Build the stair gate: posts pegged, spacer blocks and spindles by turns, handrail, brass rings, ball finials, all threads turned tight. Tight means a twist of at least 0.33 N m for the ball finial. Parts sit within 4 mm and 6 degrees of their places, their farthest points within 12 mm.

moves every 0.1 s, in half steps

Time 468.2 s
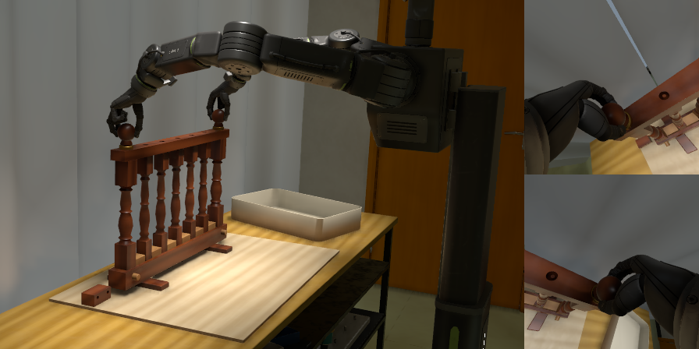C511 R468558788501600499428502569035t512516604i521563605m505563605r492533552l483533547e561500775 L419558676502600498591498458035t514484604i520438605m505436605r492466551l482466547e492502614

R500494502505646503500r500500498l500500498 L499494496505644503500r500500498l500500498
R502494502502628502500 L499494496505626503500
R503494497502600500500t503521495r500500498l500500498 L502494498505598503500r500499498l500500498
R507494496500562500500 L506496499504562501500
hold
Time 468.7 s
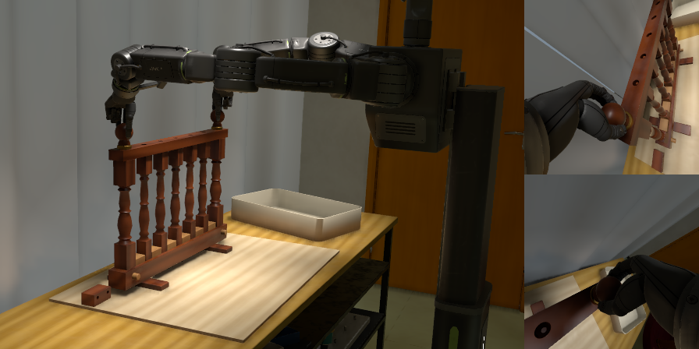C511 R467558789500600499492501600035t512515604i521562606m505563605r492533550l482533544e546504759 L418558675500600499541499409035t514484604i520438605m505436605r492465549l482466544e491513615

Rt504521495r500501498l500501499 Lt499479495r500499498l500499499
R509494496 L508494498t498485497i499507499m500508498
Lt498486497i499506499l500499499
Lt499483497i499507499m500509498r500499499
Lt499481495i499509498m500510497
Lt500479495i499510498m500511497
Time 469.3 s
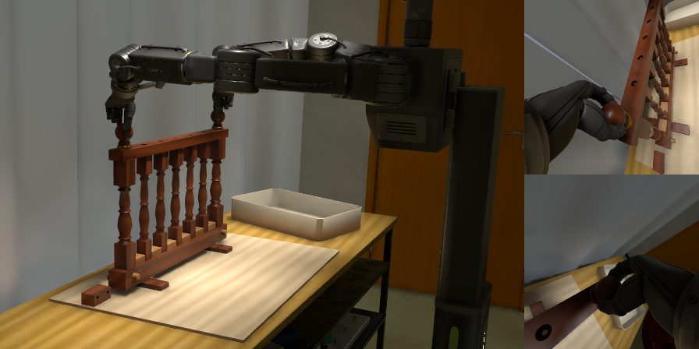C511 R467558789500600499495501600035t513515604i521562606m505563605r492534548l482534544e545505757 L418558675500600500539500408035t513485604i520438605m505436605r492464547l482465543e491514617

R510494498 L508494498
R512492497 L510492500t500479495
R512490497 L510490500
hold
hold
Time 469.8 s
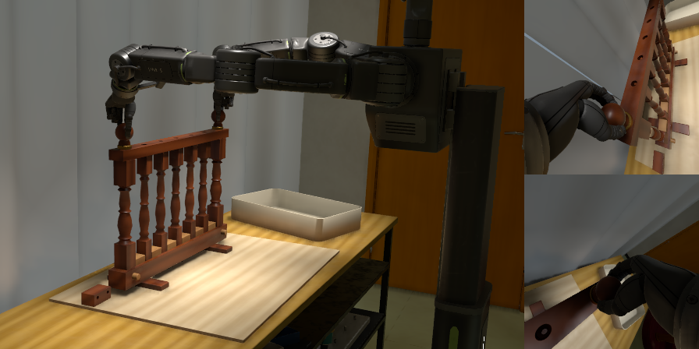C511 R467557789500600499495501600035t513515604i521562606m505563605r492534548l482534544e546504758 L418558675500600500539499408035t513484604i521438605m505436605r492464547l482465543e491514616

hold
R510492498500496500500t501512498i498493499m500494499e494498491 L510492498500496502500t500488498i499505499m500506499e501492506
R510492498500486502500t500501500i500499500m500499500 L510492498500486502500t500499500i500501500m500501500
R510492498500462502500t500499500i500501500m500501500 L509490496500462502500t500501500i500499500m500499500
R508492500500436502500t500499500i500501500m500501500 L509492496500434500500t500501500i500499500m500499500
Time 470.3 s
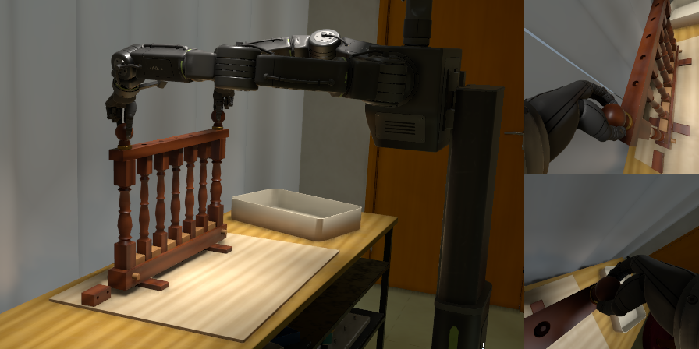C511 R467557789500600499488501599039t513513605i521564606m505564606r492534548l482534544e548501760 L418557675500600500545500411038t512487605i521437605m505435606r492464547l482465543e491512614

R508492500500404500500t500499500i500502500m500502500 L507492496500402500500t501501500i500498500m500498500
R508496500500378500500t499499500i500502500m500502500e572490578 L508496500500378500500t501501500i500498500m500498500e508436500
R506498501500358500500t499495499i500506499m500506499r500500502l500500501e577508579 L506498501502360502500t501505500i499494500m500495499r500501501l500501502e505432532
R504500501498350500500t499496500i499505499m500505499r500500505l500499503 L503500503502350502500t500504500i499494500m500495499r500502505l501502505
R504498501498348502500t499498500i499504499l500499502 L500498500501346504500i499496500r500501504l500501504
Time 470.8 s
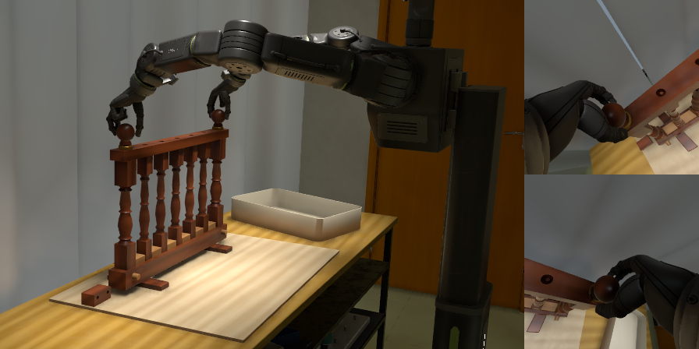C511 R468556788502600499420502560049t513508604i521571605m505570605r492534550l482534545e562500775 L420557675502600499595498470049t513491605i520431606m506429605r492465548l482466545e493500613

R502498502499350504500i499500500l500499505 L498496498499348504500m499500500r500502504l500500502
R503498503499364506500t500501500r500500502 L500496498499362504500m500502500r500501504l500500501e504506632
R502498502499382504500i500498500m501499500r500500502 L504496499498382502500r500501504l500500501
R502500500499418504500 L506498499498416502500m500502500l501501503
R503500495499452504500m500499500r500500502
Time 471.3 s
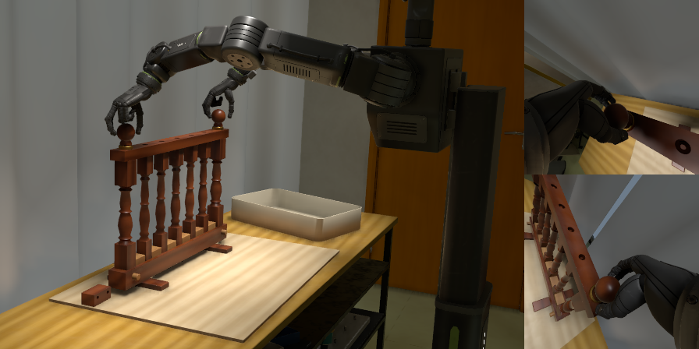C511 R468556789501600500403501477049t513508604i520570605m506570605r492534554l482533550e562512777 L418556675500600500583500555050t513492605i520429606m505429605r492467555l482467548e494500635

hold
hold
hold
hold
hold
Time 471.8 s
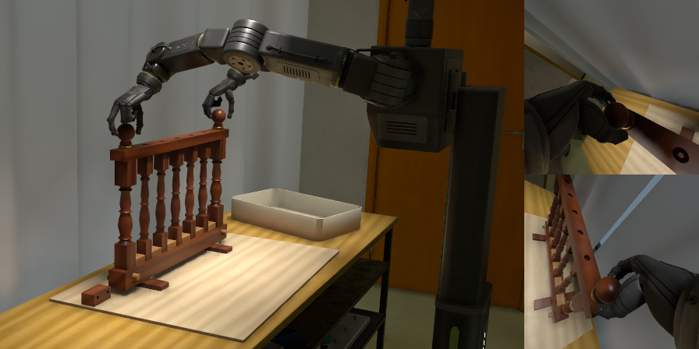C511 R468556789500600500405500468049t513508604i520570605m505570605r492534556l482533550e561513777 L419556675500600499578501563049t513492605i520429606m505430605r492466555l482468550e494501638

L504500499
R502500498 L502502498
R501502496 L501502496
L501502496
hold
